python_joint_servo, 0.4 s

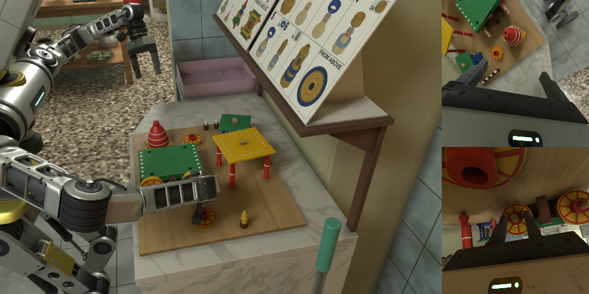R joints 83 38 -107 73 -31 54 90, 506 -87 56, -8 78 -62, -99 -10 0, 36. L joints 56 82 -31 113 -70 95 -104, 371 327 241, 15 -37 -92, -64 67 -38, 110. Torso joints 393. Base. Camera 491 -916 775, 9 81 -58, 99 -12 -1
right.servo_j([1.455, 0.662, -1.869, 1.279, -0.544, 0.934, 1.565])
right.gripper.move(0.036)
left.servo_j([0.976, 1.429, -0.548, 1.967, -1.225, 1.666, -1.820])
left.gripper.move(0.110)
torso.move(0.393)
base.move(0.000, 0.000, 0.000)

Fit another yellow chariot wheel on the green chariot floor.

right.servo_j([1.461, 0.664, -1.870, 1.283, -0.544, 0.936, 1.570])
left.servo_j([1.304, 1.198, -0.990, 1.934, -1.417, 1.623, -1.673])
torso.move(0.390)
